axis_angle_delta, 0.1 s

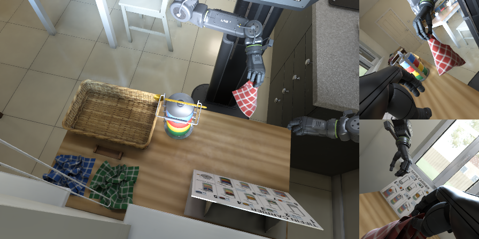R 250 40 270, 41 12 -90, 86 27 43, 0, tips 13 35 103, 19 47 104, 5 47 104, -8 36 47, -18 35 43. L 399 215 250, -4 -19 -98, 17 96 -20, 28, tips 12 -19 104, 20 -60 106, 5 -60 105, -8 -34 55, -18 -33 50. Base. Camera 842 -171 1069, -42 -5 -91, -22 97 4

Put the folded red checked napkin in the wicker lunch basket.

right position: -0.4 -0.3 0.0; rotation: -0.09 0.16 0.98 6.4; thumb: 0.0 0.4 -0.2; index: -0.1 -0.3 -0.1; middle: 0.0 -0.2 -0.1; ring: 0.0 0.0 0.0; little: 0.0 -0.1 0.1
left position: 0.7 -2.1 2.2; rotation: 0.35 0.00 0.94 7.3; gripper: 2.8; thumb: 0.0 -0.1 0.0; index: 0.0 0.1 0.0; middle: 0.0 0.1 0.0; ring: 0.0 0.0 0.0; little: 0.0 0.0 0.0
base: 0.0 0.0 0.0
